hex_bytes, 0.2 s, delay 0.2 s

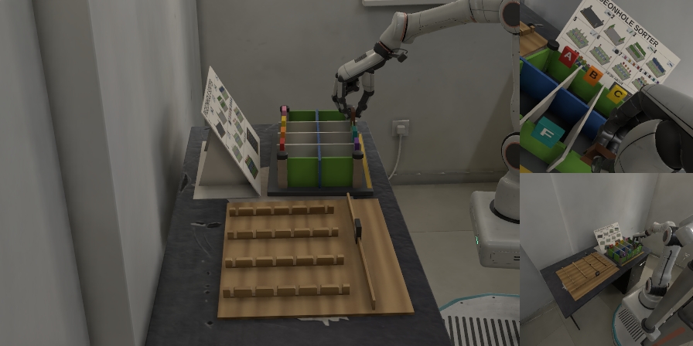R 259 786 2051, -5 100 1, -100 -5 3, 8, tips 21 50 177, 34 80 178, 9 79 178, -14 61 79, -31 59 72. Base. Camera 941, -1 43 90, 100 3 0

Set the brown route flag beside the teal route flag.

7FB7FA880800800800FFF800800800800800800800800800800800800800800800800800800
